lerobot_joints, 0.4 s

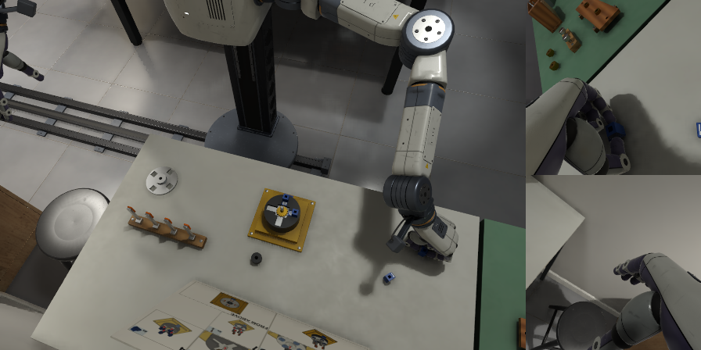R joints 96 58 -69 112 -106 91 -129, 540 -253 290, 0 0 -100, 100 0 0, 96, tips 15 -12 123, 21 106 124, 4 106 125, -13 107 122, -28 104 102. L joints 88 73 -111 70 57 -65 93, 521 681 7, 0 0 -100, -18 -98 0, 11, tips 17 -25 106, 18 -57 108, 7 -43 74, -10 -40 66, -21 -40 59. Torso joints 627. Camera 850 448 834, -44 -21 -87, -32 94 -7
{"right_j1.pos": 96.4, "right_j2.pos": 58.3, "right_j3.pos": -68.9, "right_j4.pos": 112.3, "right_j5.pos": -106.4, "right_j6.pos": 90.8, "right_j7.pos": -129.1, "right_grip.pos": 100, "right_thumb_x.pos": 14.9, "right_thumb_y.pos": -12.0, "right_thumb_z.pos": 123.1, "right_index_x.pos": 21.1, "right_index_y.pos": 105.6, "right_index_z.pos": 124.2, "right_middle_x.pos": 3.9, "right_middle_y.pos": 106.3, "right_middle_z.pos": 125.3, "right_ring_x.pos": -12.5, "right_ring_y.pos": 106.7, "right_ring_z.pos": 121.6, "right_little_x.pos": -28.1, "right_little_y.pos": 104.4, "right_little_z.pos": 102.2, "left_j1.pos": 88.2, "left_j2.pos": 72.6, "left_j3.pos": -110.8, "left_j4.pos": 70.5, "left_j5.pos": 57.1, "left_j6.pos": -64.7, "left_j7.pos": 92.6, "left_grip.pos": 11, "left_thumb_x.pos": 17.0, "left_thumb_y.pos": -24.6, "left_thumb_z.pos": 106.2, "left_index_x.pos": 18.5, "left_index_y.pos": -56.8, "left_index_z.pos": 107.6, "left_middle_x.pos": 6.5, "left_middle_y.pos": -43.4, "left_middle_z.pos": 74.3, "left_ring_x.pos": -9.7, "left_ring_y.pos": -39.9, "left_ring_z.pos": 66.3, "left_little_x.pos": -21.0, "left_little_y.pos": -39.6, "left_little_z.pos": 59.0, "t1.pos": 626.8}

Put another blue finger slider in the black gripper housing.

{"right_j1.pos": 96.4, "right_j2.pos": 58.3, "right_j3.pos": -68.9, "right_j4.pos": 112.3, "right_j5.pos": -106.4, "right_j6.pos": 90.8, "right_j7.pos": -129.1, "right_grip.pos": 100, "right_thumb_x.pos": 14.9, "right_thumb_y.pos": -12.0, "right_thumb_z.pos": 123.1, "right_index_x.pos": 21.1, "right_index_y.pos": 105.6, "right_index_z.pos": 124.3, "right_middle_x.pos": 3.9, "right_middle_y.pos": 106.3, "right_middle_z.pos": 125.3, "right_ring_x.pos": -12.6, "right_ring_y.pos": 106.7, "right_ring_z.pos": 121.6, "right_little_x.pos": -28.1, "right_little_y.pos": 104.3, "right_little_z.pos": 102.2, "left_j1.pos": 89.3, "left_j2.pos": 73.2, "left_j3.pos": -110.1, "left_j4.pos": 71.2, "left_j5.pos": 57.0, "left_j6.pos": -66.1, "left_j7.pos": 91.6, "left_grip.pos": 6, "left_thumb_x.pos": 17.0, "left_thumb_y.pos": -28.1, "left_thumb_z.pos": 105.7, "left_index_x.pos": 19.5, "left_index_y.pos": -51.8, "left_index_z.pos": 107.6, "left_middle_x.pos": 6.5, "left_middle_y.pos": -43.3, "left_middle_z.pos": 74.1, "left_ring_x.pos": -9.7, "left_ring_y.pos": -40.3, "left_ring_z.pos": 65.3, "left_little_x.pos": -20.7, "left_little_y.pos": -39.6, "left_little_z.pos": 59.0, "t1.pos": 626.8}
